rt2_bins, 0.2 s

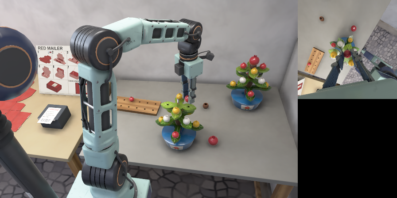R 414 -211 280, 0 0 -100, -77 -64 0, 27. Base. Camera -312 -261 890, 73 22 -64, 20 -97 -10

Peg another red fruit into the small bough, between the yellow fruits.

0 128 128 120 128 128 128 219 128 128 128
